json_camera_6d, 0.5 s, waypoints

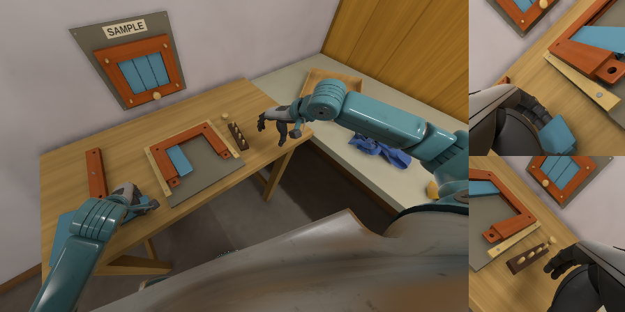R 124 -71 572, 0 57 82, -63 -64 44, 75, tips 15 2 124, 21 91 126, 4 92 125. L -300 152 535, 0 57 82, 55 69 -47, 46, tips 15 -14 125, 21 -75 125, 4 -76 125. Base. Camera 1403, 0 -57 -82
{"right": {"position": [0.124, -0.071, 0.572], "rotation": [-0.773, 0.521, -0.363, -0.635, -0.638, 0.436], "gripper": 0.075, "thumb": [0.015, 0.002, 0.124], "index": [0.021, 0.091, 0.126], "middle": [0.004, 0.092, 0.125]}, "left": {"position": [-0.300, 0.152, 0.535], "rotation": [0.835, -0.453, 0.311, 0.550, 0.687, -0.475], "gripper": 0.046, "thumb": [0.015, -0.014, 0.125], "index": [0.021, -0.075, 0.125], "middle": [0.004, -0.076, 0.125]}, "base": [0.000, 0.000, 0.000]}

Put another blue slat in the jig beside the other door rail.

{"right": {"position": [0.124, -0.071, 0.572], "rotation": [-0.773, 0.521, -0.363, -0.635, -0.638, 0.436], "gripper": 0.075, "thumb": [0.015, 0.002, 0.124], "index": [0.021, 0.092, 0.125], "middle": [0.004, 0.093, 0.125]}, "left": {"position": [-0.285, 0.113, 0.493], "rotation": [0.882, -0.389, 0.265, 0.471, 0.727, -0.500], "gripper": 0.032, "thumb": [0.018, -0.049, 0.115], "index": [0.020, -0.052, 0.120], "middle": [0.004, -0.064, 0.122]}, "base": [0.000, 0.000, 0.000]}
